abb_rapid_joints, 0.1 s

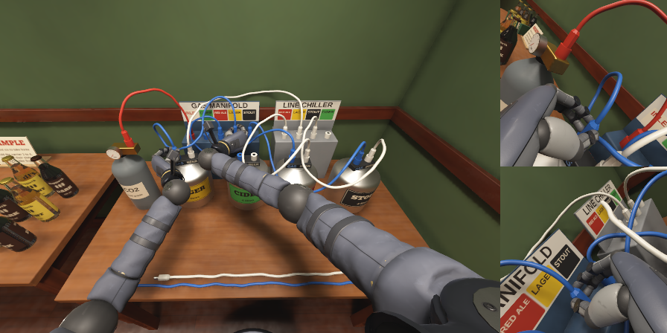R joints 61 0 -61 46 -34 -82 170, 792 -144 275, 97 -10 -20, -9 -99 8, 10, tips 18 37 123, 25 62 126, 6 61 125, -10 43 56, -22 42 51. L joints 34 9 -39 86 -40 -58 141, 723 99 259, 89 -39 -24, -42 -90 -11, 9, tips 22 -37 123, 24 -63 126, 5 -59 125, -10 -43 56, -22 -42 51. Torso joints 706. Base. Camera 126 -23 683, 71 -20 -67, -27 -96 0
T_ROB_R: MoveAbsJ [60.5,-0.4,-60.6,46.4,-34.4,-82.4,169.9], vmax, fine, tool0;
T_ROB_R: g_MoveTo 9.7;
T_ROB_R: Set_thumb [17.7,36.9,123.4];
T_ROB_R: Set_index [25.1,62.4,126.3];
T_ROB_R: Set_middle [5.8,60.6,125.3];
T_ROB_R: Set_ring [-10.4,43.2,56.2];
T_ROB_R: Set_little [-22.1,41.9,51.3];
T_ROB_L: MoveAbsJ [34.1,9.3,-38.6,86.2,-40.5,-58.0,140.6], vmax, fine, tool0;
T_ROB_L: g_MoveTo 8.7;
T_ROB_L: Set_thumb [22.0,-37.0,123.3];
T_ROB_L: Set_index [24.0,-62.6,126.4];
T_ROB_L: Set_middle [4.9,-59.0,125.2];
T_ROB_L: Set_ring [-9.9,-43.4,55.7];
T_ROB_L: Set_little [-21.8,-41.6,50.6];
Set_torso [705.6];
Set_base [0.0,0.0,0.0];

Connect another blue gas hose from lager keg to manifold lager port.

T_ROB_R: MoveAbsJ [60.2,-1.9,-61.5,42.6,-35.1,-80.8,172.1], vmax, fine, tool0;
T_ROB_R: g_MoveTo 0.1;
T_ROB_R: Set_thumb [22.6,81.9,93.7];
T_ROB_R: Set_index [19.1,32.8,112.1];
T_ROB_R: Set_middle [4.9,35.5,111.6];
T_ROB_R: Set_ring [-10.6,43.5,56.0];
T_ROB_R: Set_little [-21.7,41.9,51.3];
T_ROB_L: MoveAbsJ [34.3,9.3,-38.4,85.9,-40.1,-57.7,140.6], vmax, fine, tool0;
T_ROB_L: g_MoveTo 0.0;
T_ROB_L: Set_thumb [27.0,-82.1,92.3];
T_ROB_L: Set_index [19.2,-34.2,112.9];
T_ROB_L: Set_middle [5.0,-36.0,111.3];
T_ROB_L: Set_ring [-10.0,-43.6,55.6];
T_ROB_L: Set_little [-21.4,-41.6,50.5];
Set_base [0.1,0.0,0.0];
